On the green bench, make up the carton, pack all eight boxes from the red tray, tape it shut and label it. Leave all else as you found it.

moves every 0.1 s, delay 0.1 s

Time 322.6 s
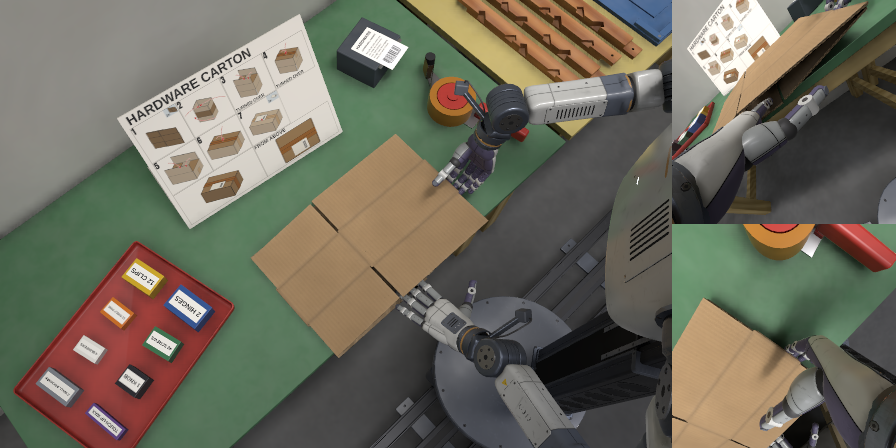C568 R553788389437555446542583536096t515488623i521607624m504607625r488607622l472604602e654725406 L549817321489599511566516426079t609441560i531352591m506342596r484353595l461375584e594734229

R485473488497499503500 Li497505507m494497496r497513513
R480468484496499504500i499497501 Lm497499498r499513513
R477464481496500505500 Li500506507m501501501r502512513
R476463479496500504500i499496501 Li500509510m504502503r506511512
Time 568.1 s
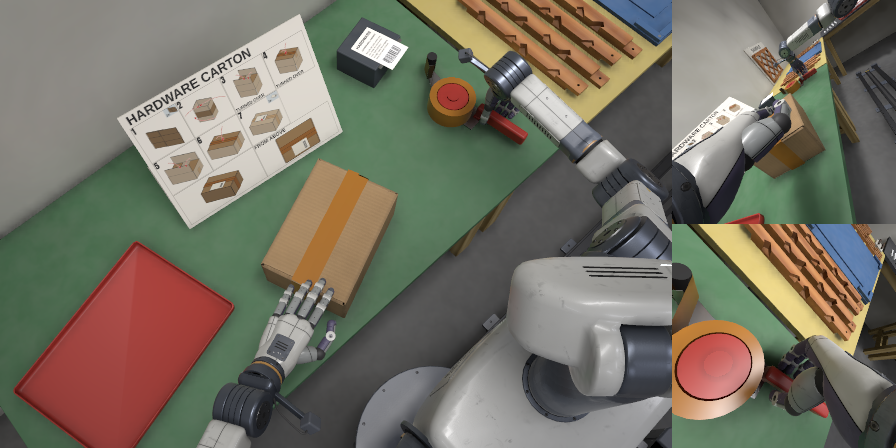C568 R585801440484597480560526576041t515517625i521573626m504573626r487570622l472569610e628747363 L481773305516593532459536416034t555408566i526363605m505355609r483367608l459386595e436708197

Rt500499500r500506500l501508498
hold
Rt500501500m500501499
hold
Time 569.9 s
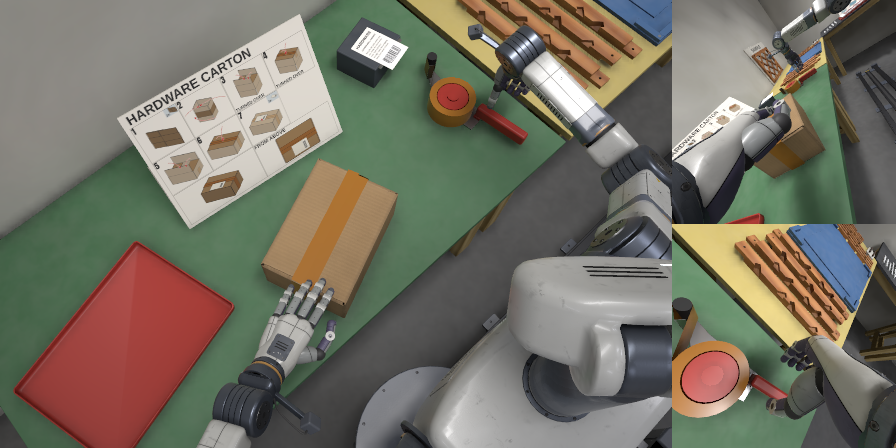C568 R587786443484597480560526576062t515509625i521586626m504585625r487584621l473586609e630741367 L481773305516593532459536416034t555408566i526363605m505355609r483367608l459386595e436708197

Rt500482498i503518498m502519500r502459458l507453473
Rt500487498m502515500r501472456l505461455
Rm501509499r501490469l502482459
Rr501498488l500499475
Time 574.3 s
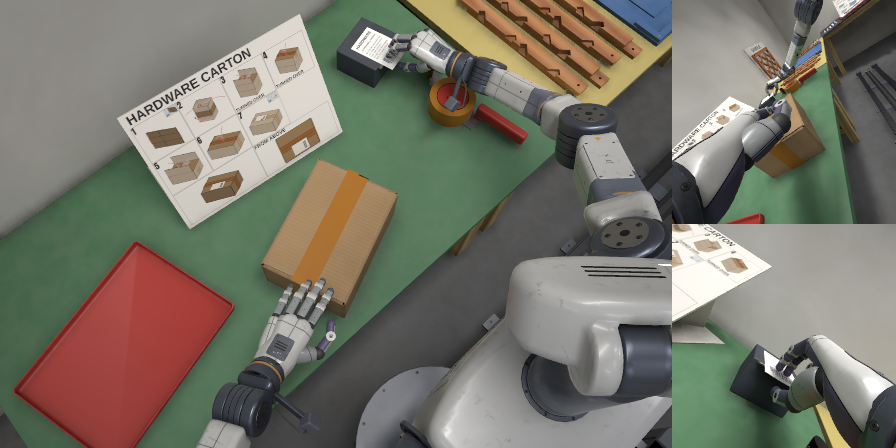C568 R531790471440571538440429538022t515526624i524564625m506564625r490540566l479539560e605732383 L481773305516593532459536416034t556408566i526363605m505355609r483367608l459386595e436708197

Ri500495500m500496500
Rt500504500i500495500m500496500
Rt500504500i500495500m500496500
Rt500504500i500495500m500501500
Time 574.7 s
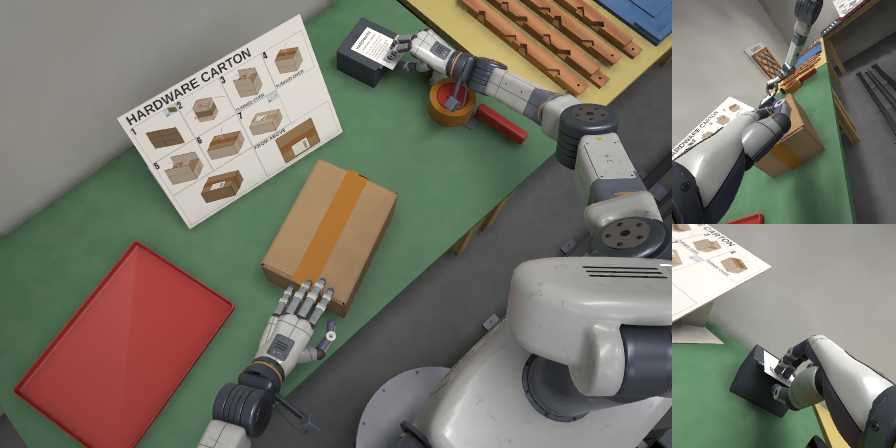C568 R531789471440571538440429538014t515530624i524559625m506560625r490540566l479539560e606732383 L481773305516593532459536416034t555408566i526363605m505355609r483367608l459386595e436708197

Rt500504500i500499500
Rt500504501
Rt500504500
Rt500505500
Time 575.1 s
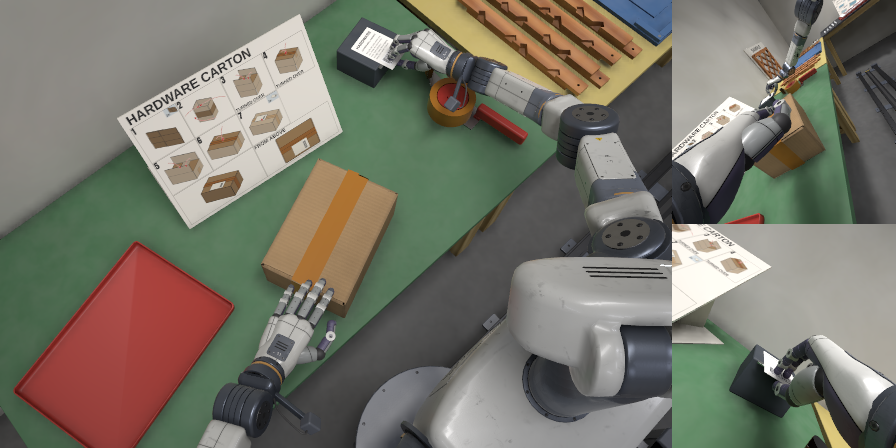C568 R531789471440571538440429538009t515534624i524557626m506560625r490540566l479539560e606732383 L481773305516593533459536416034t555408566i526363605m505355609r483367608l459386595e436708197

hold
R500500501t500508497i499494498m500497499r500500499l500500499
Rt501515494i498490496m500493497r500500497l500500497
R501499500t502520492i497487495m500491496l501500497
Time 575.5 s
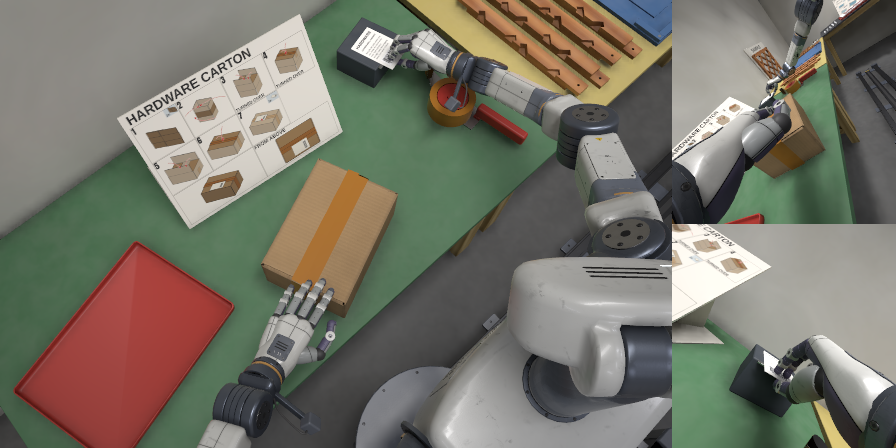C568 R531789471440571538441429538005t516538624i524558626m506560625r490540565l479539559e606732383 L481773305516593533459536416034t555408566i526363605m505355609r483367608l459386595e436708197

R504495498i497487495m500491496r500500497
R508491495t502514495r500500497l501501498
R512487493t502511495i498485494m499491496l501500498
R514481492r500500497l500500498
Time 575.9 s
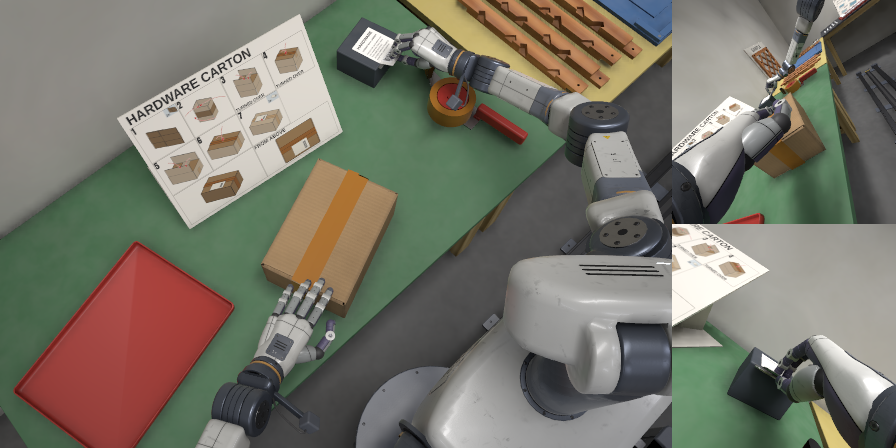C568 R532786470440571538441429538000t515544622i523556625m506556623r490540562l479540556e610731383 L481773305516593532460536416034t555408566i526363605m505355609r483367608l459386595e436708197

R512477492t502512495i498488495r500500497l500500498
R511475493i497491496l500500498
R511474493
R512472492t503514495m500495498r500501498l500501498
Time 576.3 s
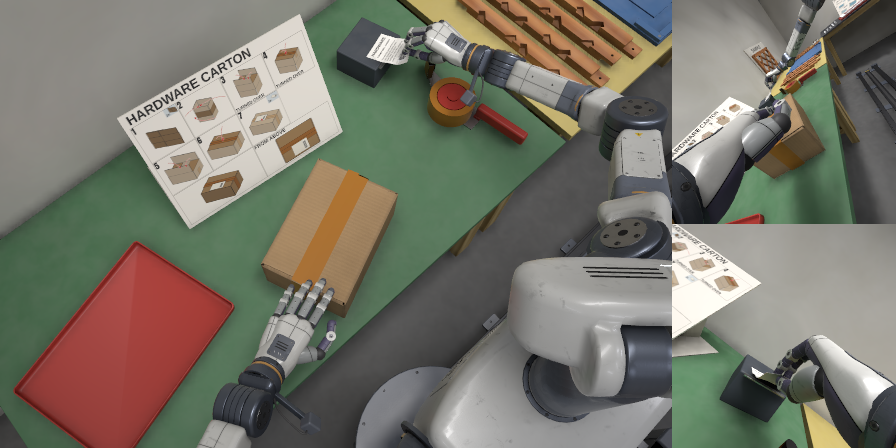C568 R538777467441571538440429538000t515543622i523553624m506555623r490540559l479540553e623725382 L481773305516593533459536416034t555408566i526363605m505355609r483367608l459386595e436708197

R515465491
R516461487500498500500
R513456479500494500500t503514494i499490496m500494497r499501499l500501499
R507460468500489500500
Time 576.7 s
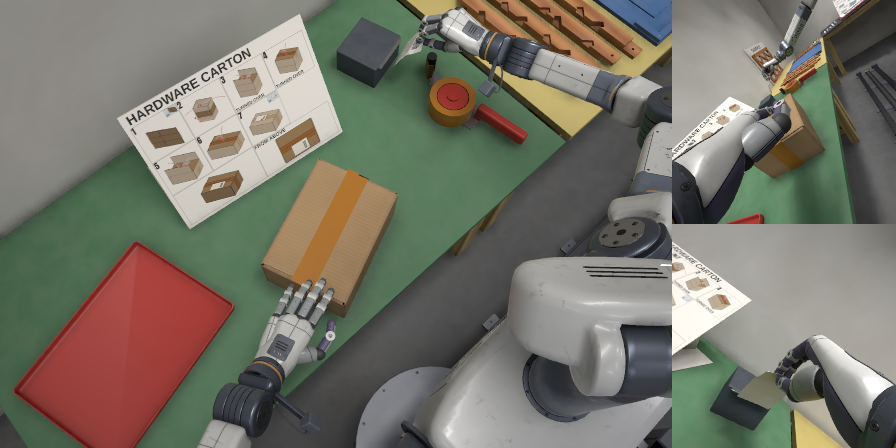C568 R544762462440571537440429537000t515544623i522553624m506555624r491541557l479541552e635716380 L481773305516593533459536416034t555408566i526363605m505355609r483367608l459386595e436708197

R495473456500481501500
R484488446500475500500i498489496m499493497r500502499
R478496443499472500500
R476500443499470500500
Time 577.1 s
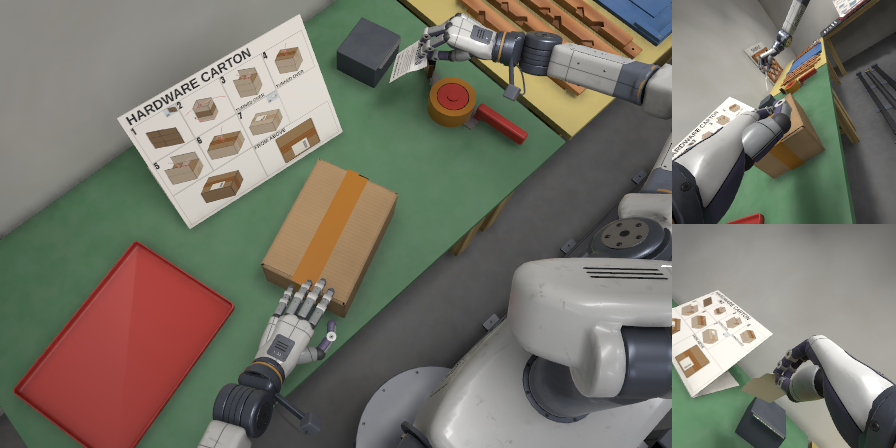C568 R542752445433571523433429522000t515544623i524553625m506555624r490542556l478542551e643705378 L481773305516593533459536416034t556408566i526363605m505355609r483367608l459386595e436708197

R475501443499470500500
R474501442499470500500
R474500443500471500500
R473500442500470500500e476506513
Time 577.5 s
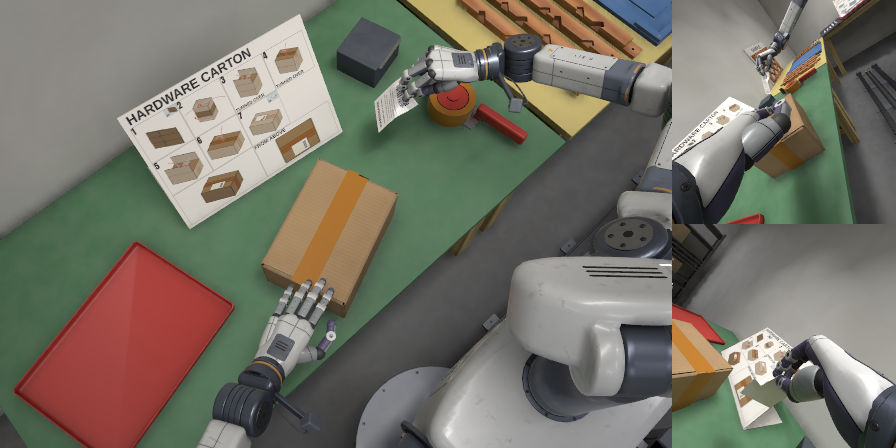C568 R532752420430571493430429493000t514544623i525552625m505555623r490543556l478542551e640705380 L481773305516593532459536416034t555408566i526363605m505355609r483367608l459386595e436708197

R473500442499470500500
R473500443499471500500t505515494
R473501443500471500500
R473500443500471500500
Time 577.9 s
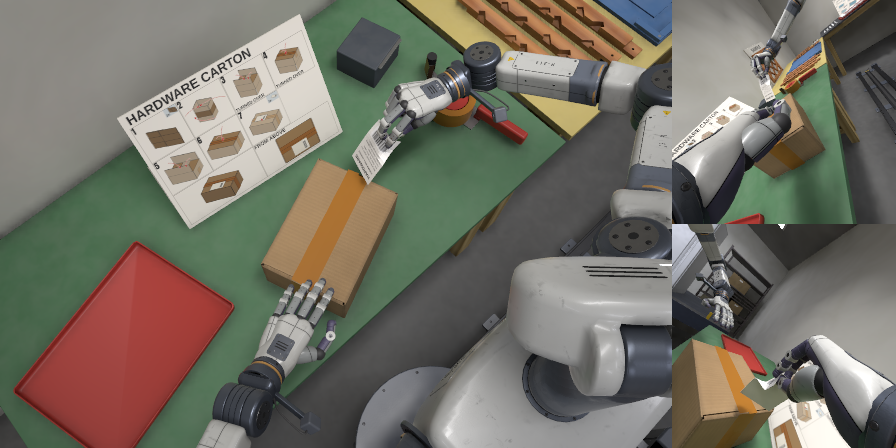C568 R519751391440571462440429462000t514544622i525551625m505554623r490543556l478542551e630708385 L481773305516593532459536416034t555408566i526363605m505355609r483367608l459386595e436708197

R472500442500471500500t505511496m501495498
R473500444500472500500t505513495i496490496m500494497
R475499449500474500500t505511496i496491496m500495498
R481499459500480499500t505508497i497492497m500496498
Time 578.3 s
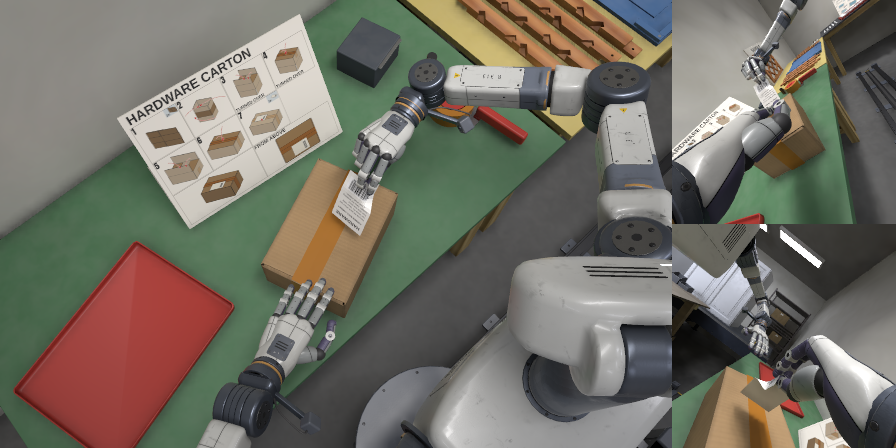C568 R509752367461571441461429441000t514544623i524552625m506554623r490543556l478542551e612713390 L481773305516593532459536416034t555408566i526363605m505355609r483367608l459386595e436708197

R489499476500489500500
R497500492500496500500
R501500500t505509497
hold
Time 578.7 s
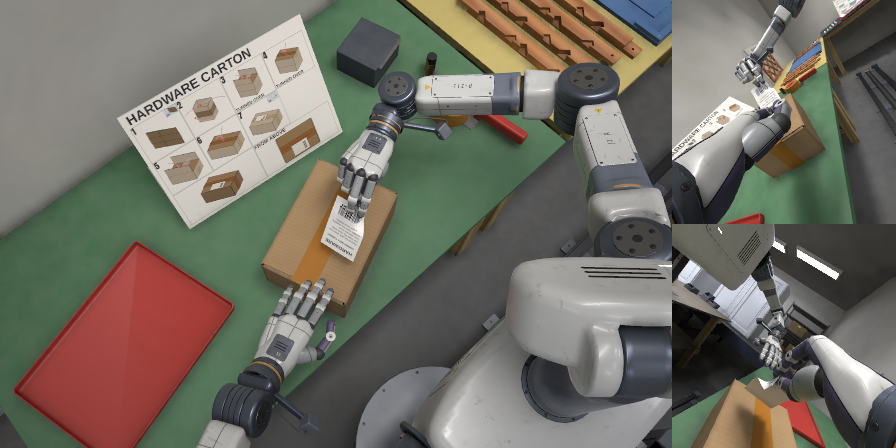C568 R505751358470571436470430436000t514544623i524552625m506554623r490543556l478542551e600715391 L481773305516593532459536416034t555408566i526363605m505355609r483367608l459386595e436708197

hold
R499506498500499500500 L501502502
R499514496500497500500 L503504505
R501521497500496500500 L504506508
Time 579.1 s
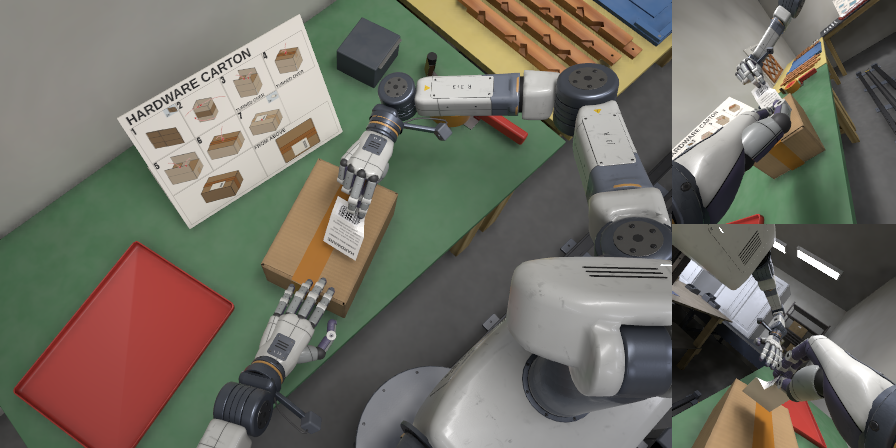C568 R505753357471571436470430436000t514544623i524552625m506554623r490543556l478542551e600715391 L482773305516593532459536416034t555408566i526363605m505355609r483367608l459386595e436709198

R502523500500496500500 L504507509
R503522504e491507498 L505507509
R504521508500499500500e494505498 L505506509
R505520511t506510497i497491496 L505506508
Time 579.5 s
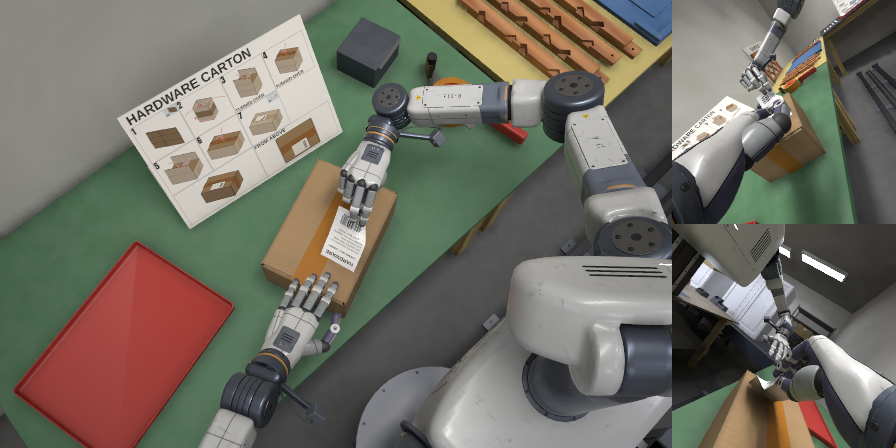C568 R506761358473571435473429435000t515544623i524552625m506554623r490543556l478542551e596719390 L483776309516593532460536416034t555408566i526363605m505355609r483367608l459386595e436713201

R505519511 L505506508
R505518510 L503505506500499500500
R505517509
R504516507
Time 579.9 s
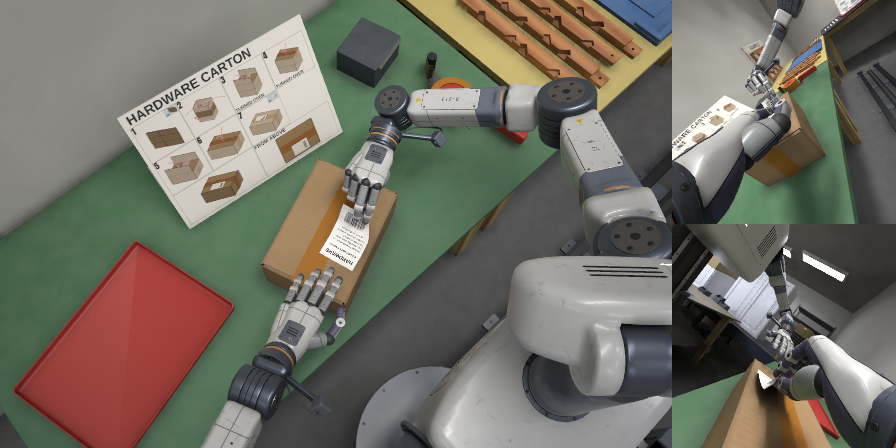C568 R508770363473571434473429435000t515544623i523552625m506554623r490543556l478542551e594722389 L485778312516593532460536416034t556408566i526363605m505355609r483367608l459386595e436718204

R503515506 L500499500
R502513504t506510496i497488495m499495498 L503503506
Rt506510496i497485494m499494498 L508510516
Rt506512495i496484493m500493498 L512515526
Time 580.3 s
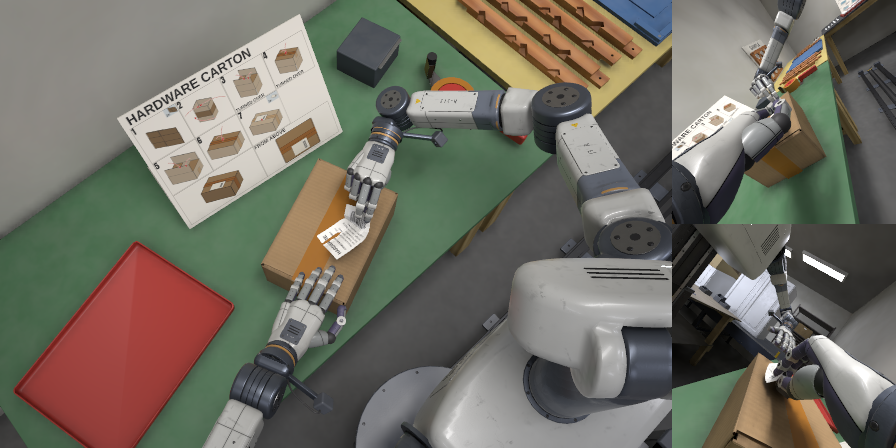C568 R509774365473570434474429435000t515546623i524554626m506554623r490543556l478542551e593724388 L486779313516593533460536416034t555408566i526363605m505355609r483367608l459386595e437719205

Rt506513495i496484493 L514518531
L514518530
Rt502516492i498489495m500494497 L512518526
Rt502516493i497489496 L509518521
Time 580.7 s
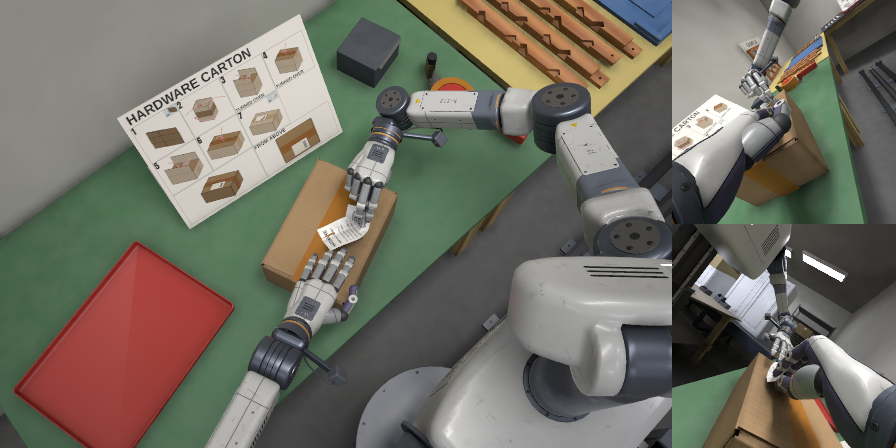C568 R509774365473570434474429435000t516547623i525552625m506553624r490543556l478542551e593724388 L492787325516593532460536416034t555408566i526363605m505355609r483367608l459386595e439732216

Rm499493497 L507519515
L504521509
Rt502514493i496488495 L501524503
L500523500m499502502
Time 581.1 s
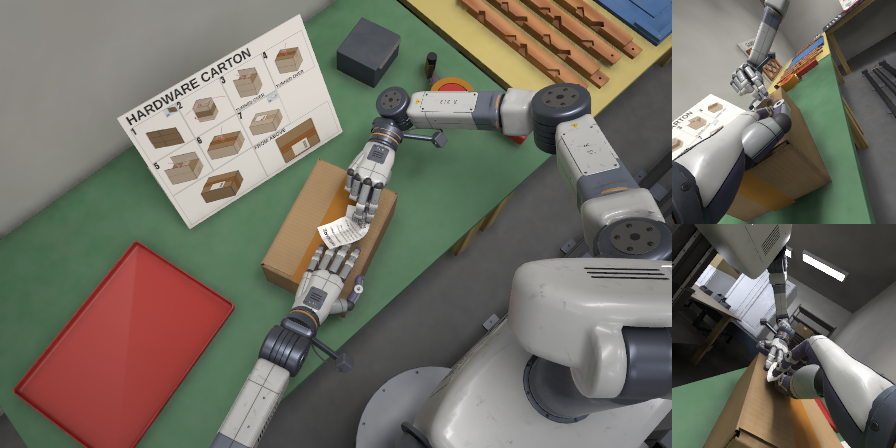C568 R509774365473571434474429435000t515548622i525552626m506553624r490543556l478542551e593724388 L494793331516592535460539417036t555408566i526362603m505352607r483362604l459385594e443739222

L500519500i500502502m499506506
Lm499511510
Lm499513511
Lm499515512
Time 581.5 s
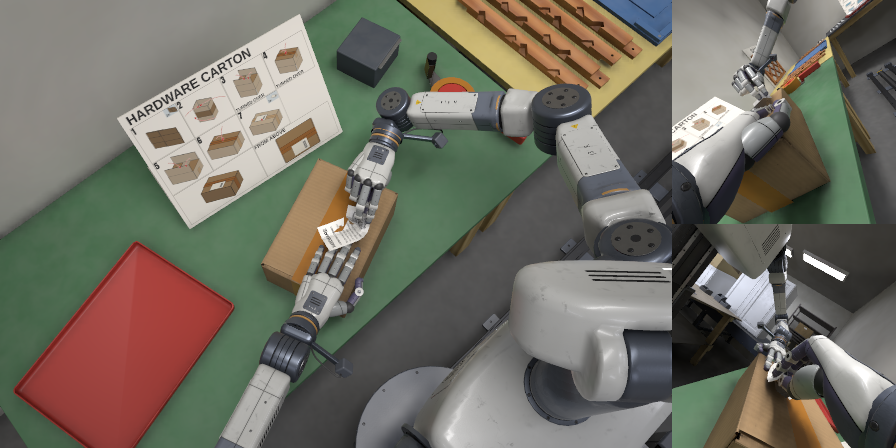C568 R509774364473571435474429434000t515548622i525552626m505553624r490543556l478542551e592724388 L494795331517590540461543419038t555408566i526360601m504351606r482360602l459383592e444740221

Rt502510496i497492497m500494497 Lm499515512
Rt501503499i499498499m500498499 Lm500515512
Rt500499500i500501500m500501500 Lm500516512
Rt500496500i500503500m500504500
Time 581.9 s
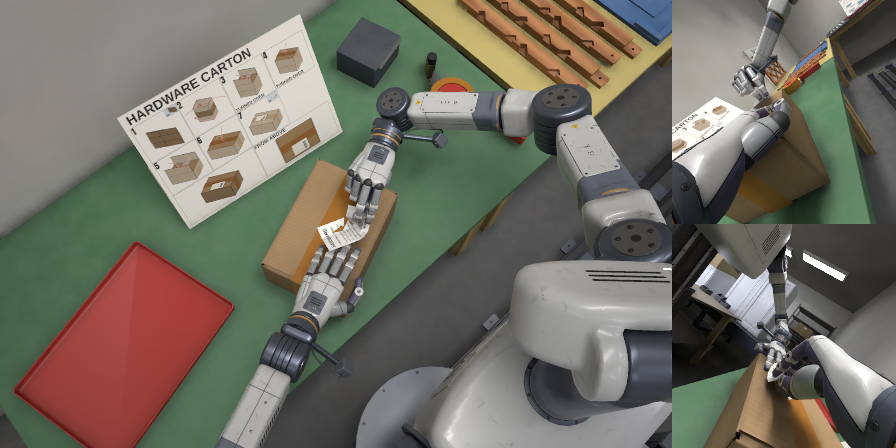C568 R509774364473571435474429434000t515548622i525553626m505554624r490543556l478542551e593724388 L494794332517590540461544419037t555408566i526360602m504352607r482361603l459384592e444740221

Rt500493500i500506499m500506500
Rt500486502i500511500m500510501r500499502l501498503
Rt500483502i499509499m501509501r500498506l501498506 Lm501515512
Rt500485502i499504500m501502501r500498505l500499504
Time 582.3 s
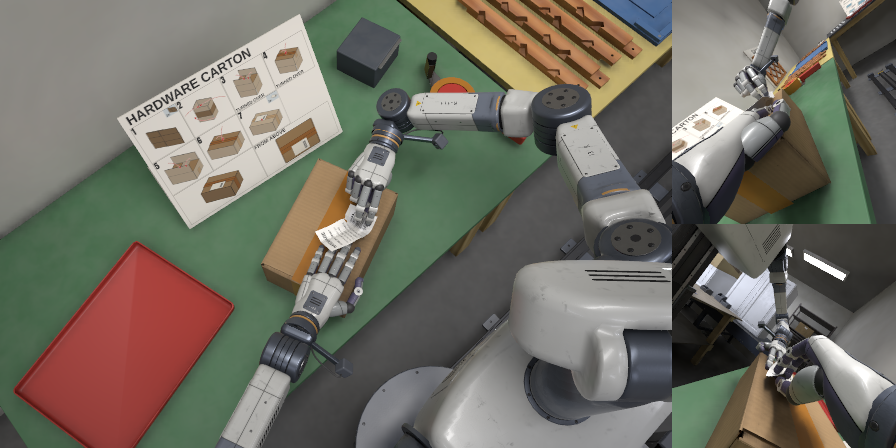C568 R510775364473571435473430434007t515539623i525561625m505561624r490542557l479540552e593725388 L494794332517590540461544419036t555408566i526361602m504352607r482361603l459384593e444740221

Rt500489502i499499500r500497504l500499502
Rt501493502r500498503l500500502
Rr500499503
Rt501498501
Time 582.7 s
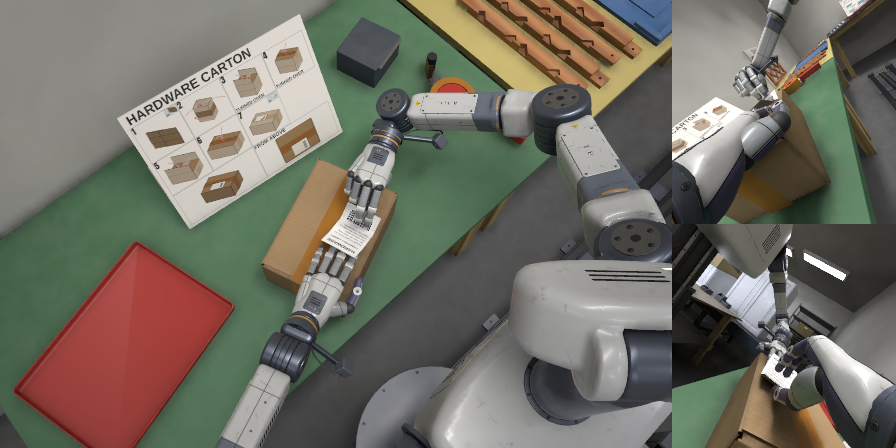C568 R510775364473571435473430434019t515528625i524562625m506562625r490539563l478539557e593725388 L494794332517590540461544419036t555408566i526361602m504352607r482361603l459384593e444740221

R500502504t500499500r500500502l500500502
R503502508t501500500r500500502 Lm500516512
R505501513r500501501
R505501515t500501500r500501501l501500501
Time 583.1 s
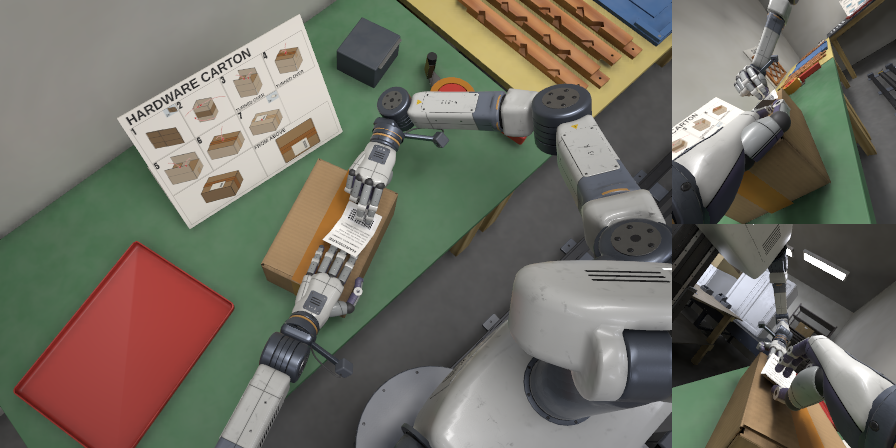C568 R510775366474571435473430434018t515528625i524562625m506562625r490539565l478539559e593724388 L494794332517590540461544419036t555408566i526361602m504352607r482361603l459384593e444740221

R506501516
R508501520t499502500
R509501524t499503500
R509503524
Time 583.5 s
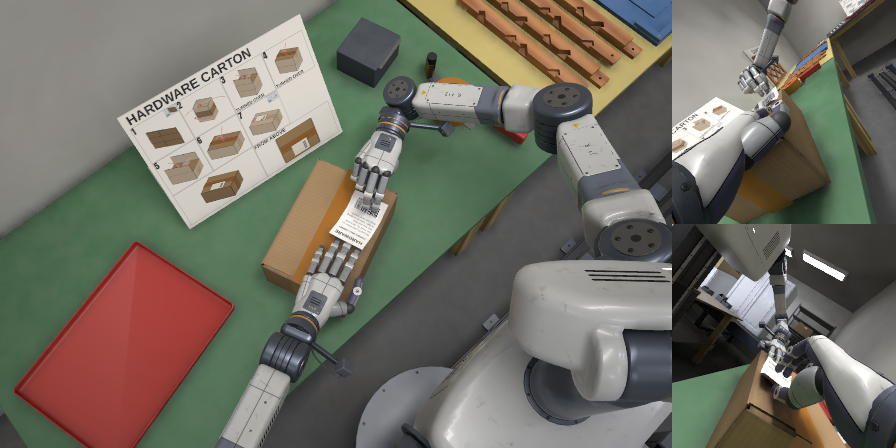C568 R514775373473571435473430434017t515530625i524562625m506562625r490540566l479539559e593724388 L494794332517590540461544419036t555408566i526361602m504352607r482361603l459384593e444740221

R507507520t500502500
R504512513t500502500
R502515507
R501512504t500496501
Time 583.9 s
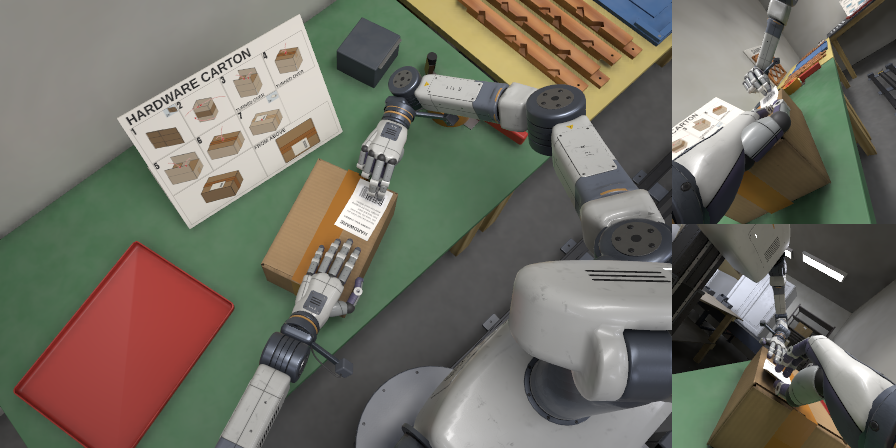C568 R517777379473571435474429434008t515539623i524562625m506562625r490540566l479539559e590725388 L494794332517590540461544419036t555408566i526361602m504352607r482361603l459384593e444740221

Rt500491502
Rt500487503
Rt500484504
Rt499482504
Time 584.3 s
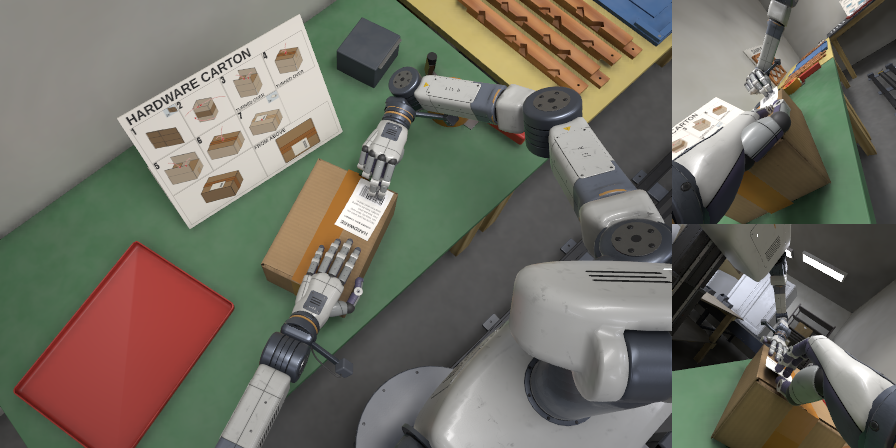C568 R517778380473571435474429434004t515543621i524562625m506562625r490540566l479539559e589725387 L494794332517590540461544419036t556408566i526361602m504352607r482361603l459384593e444740221

Rt499480504
Rt499479505 L500511502
Rt499477505 L502503507
Rt499476505 L505501514
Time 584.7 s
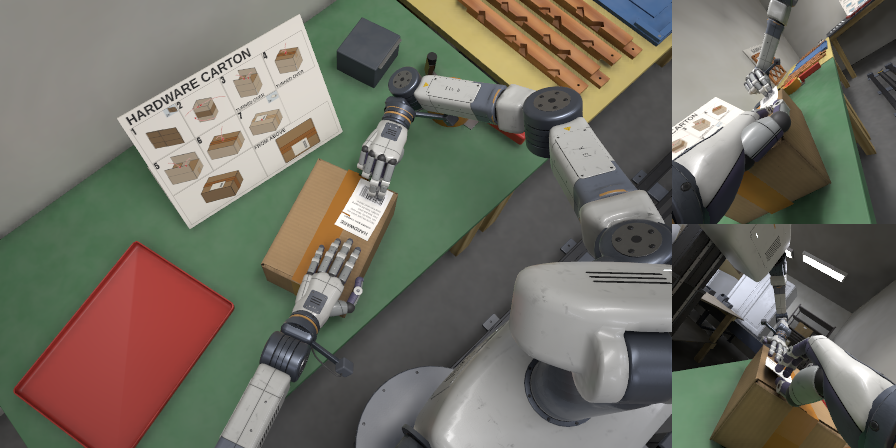C568 R517778379473571435474429434006t516541622i524562625m506562625r490540566l479539559e589725387 L495794332517590540461543419035t555408566i526362603m504353608r482362604l459385594e444740222

Rt499474504 L508503521
Rt499473504 L510506524m500510508
Rt498471504 L511507525m500507507
Rt498470504 L511508526m500505505
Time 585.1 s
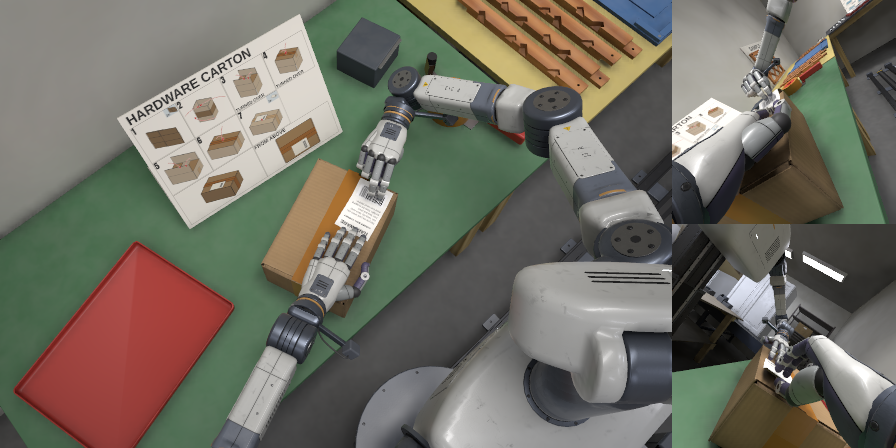C568 R516778379473571434474429434007t516540622i524562625m506562625r490540566l479539559e589725387 L497792338517591538461541418032t556408566i526364605m504357611r483366607l459386595e445744228

Rt498469504 L511508525i501500500m500503504
Rt498468504 L508507519i501501501m500503502
Rt498466504 Li501502502m501503502
Rt497465503 Lm501498497
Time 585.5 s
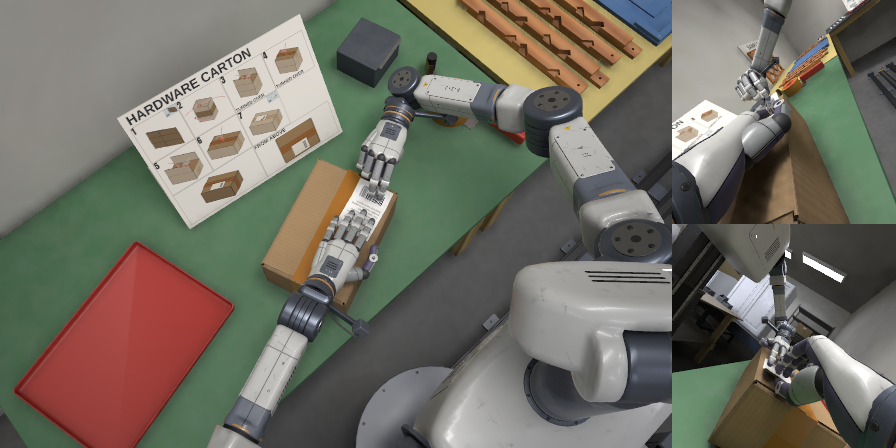C568 R516778379473570434474429435008t516539623i524562625m506562625r490540566l479539559e589725387 L502792347517592536461540417034t555408566i527364605m504354610r483365606l459386595e448748237

Rt497464503 Lm501498497r500503502
Rt497463503 Lm501498497
R502508503t497454500i500507500m500508501 L499504502i499502502m501501499r500504503
R502500505t498443496i500519500m500520501 L499495500m500502502
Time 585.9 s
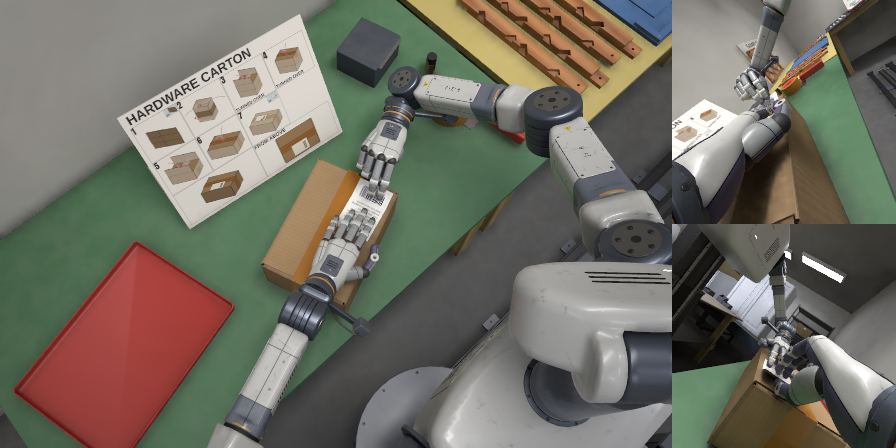C568 R516777379473570434474429435009t516537623i524562625m506562625r490540566l479539559e589725387 L502792347516592536461539417035t556408566i527363605m505352607r483364605l459386595e448748238

R503492508t499441494i500521500m500522500 L497485497
R505485513t500446494 L494478492i501502501r500502502
R507481515t500457493 L491475484
R509473518t502480494 L486477471i501500500
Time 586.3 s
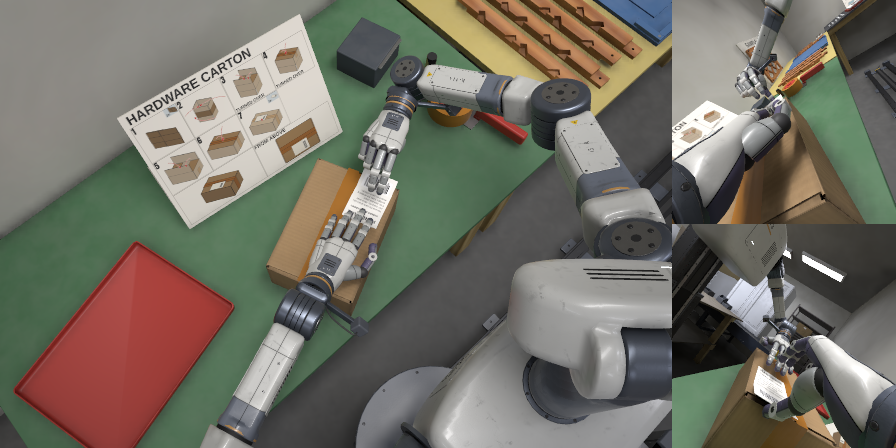C568 R518772383474571435473430434080t516489622i524583625m507584625r490540566l479539560e592722389 L500786344516593533460537416033t555408566i526366607m505354609r483368608l459386595e446745236

R510466520t503498499 L480478458
R509469518t501506501i500501500 L478479451
R507477514t500510502 L477479450m500500501
R504489509t499514502 L477479452
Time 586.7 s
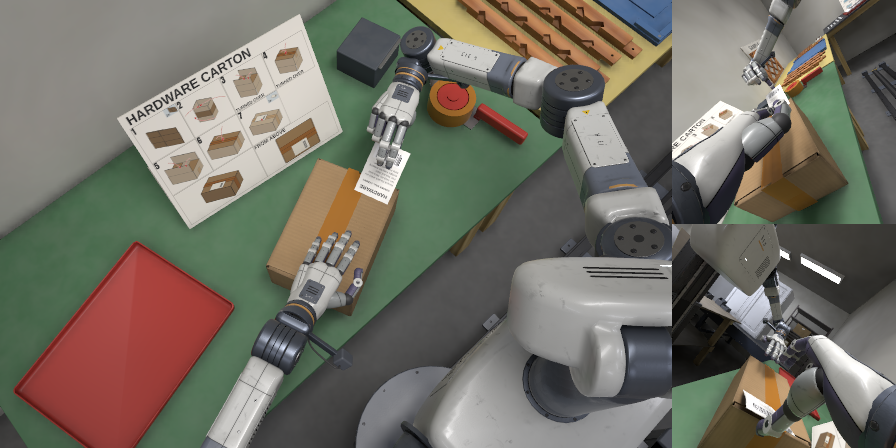C568 R521759390473571435473430434086t518483620i524584625m507585625r490540566l479539560e595716391 L492776327515593533460536416033t555408566i527366607m505354609r483367608l459386595e439734220

Rt498513501 L478480455
Rt498508501 L482483461
R500500499t497508500 L486488470
Rt497506500 L492494483
